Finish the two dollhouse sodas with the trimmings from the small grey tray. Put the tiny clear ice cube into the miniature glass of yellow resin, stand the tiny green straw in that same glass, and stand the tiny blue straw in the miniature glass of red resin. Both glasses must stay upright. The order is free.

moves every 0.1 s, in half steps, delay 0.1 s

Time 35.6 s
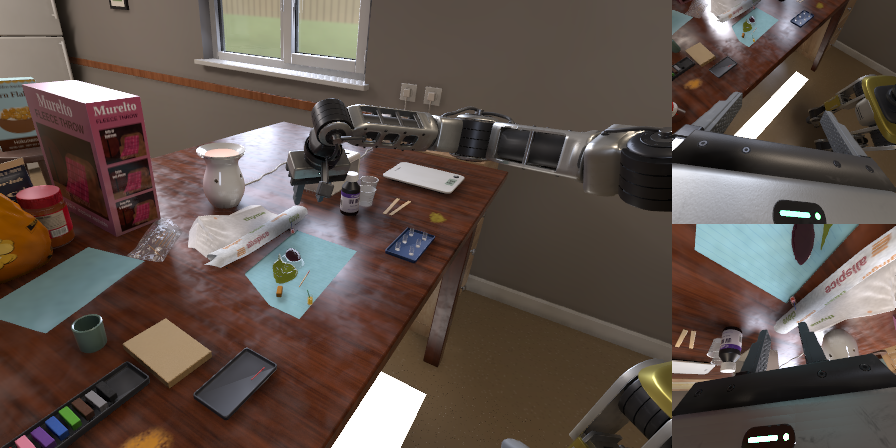C527 R490587441481587546408500462040e569548437 L541551282493562578599512499110e595560212

hold
hold
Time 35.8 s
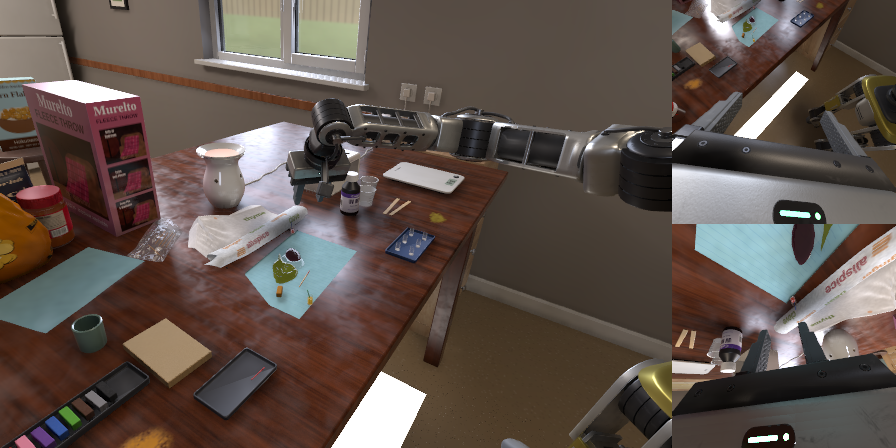C527 R490587441481587546408500462040e569548437 L541551282493562578599512499110e595560212

hold
hold
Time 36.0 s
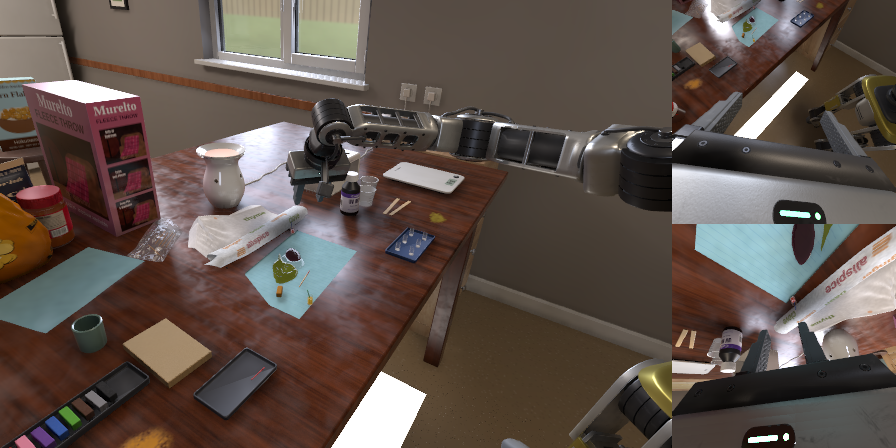C527 R490587441481587546408500462040e569548437 L541551282493562578599512499110e595560212

hold
hold
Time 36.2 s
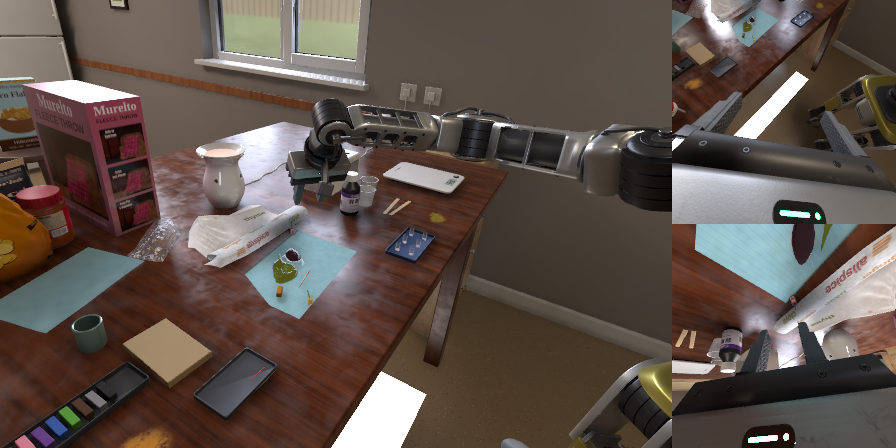C527 R490587441481587546408500462040e569548437 L541551282493562578599512499110e595560212

done
